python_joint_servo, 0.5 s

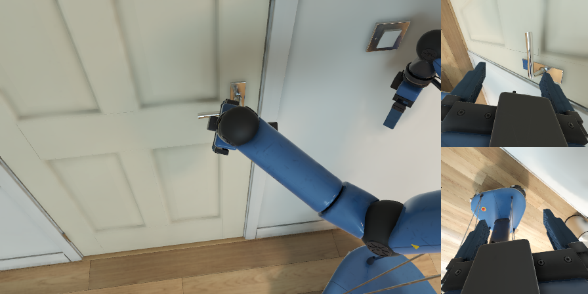R joints 0 -12 127 0 -115 0, 346 -216 1011, 0 0 -100, 0 -100 0, 94. L joints 4 21 88 26 -80 27, 666 159 1070, 49 -40 -78, 31 -75 58, 94. Torso joints 831. Camera 311 624 1794, 36 -46 -81, -79 -61 0
right.servo_j([0.001, -0.205, 2.215, 0.001, -2.010, 0.000])
right.gripper.move(0.094)
left.servo_j([0.068, 0.372, 1.542, 0.455, -1.397, 0.466])
left.gripper.move(0.094)
torso.move(0.831)

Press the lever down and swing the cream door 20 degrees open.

left.servo_j([0.056, 0.226, 1.538, 0.615, -0.972, 0.562])
